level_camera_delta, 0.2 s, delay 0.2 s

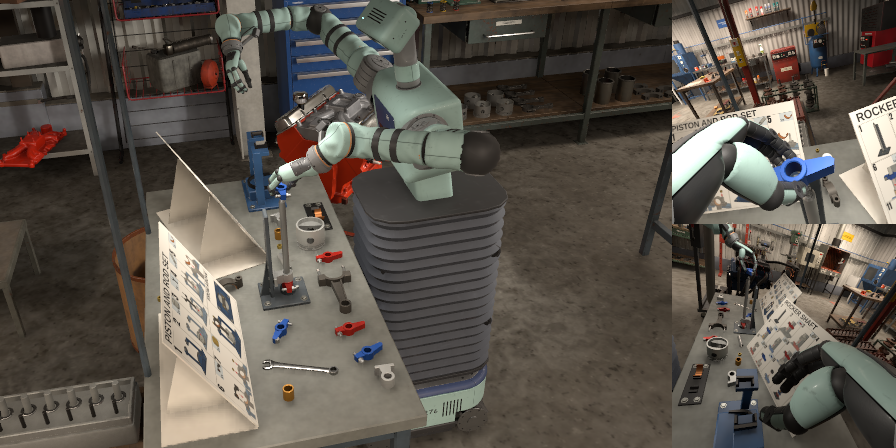R -287 737 1974, 44 88 -17, -37 0 -93, 25, tips 13 20 105, 20 58 105, 6 58 106. L -140 757 1371, -35 84 43, 84 7 54, 21, tips 12 -22 104, 20 -55 105, 5 -55 105. Base. Camera 1074, -1 53 85, 100 2 0

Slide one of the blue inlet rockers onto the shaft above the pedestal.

R500500500500500500501t500500500i500501500 L500504509499503496485t502483495i498511497m500506497
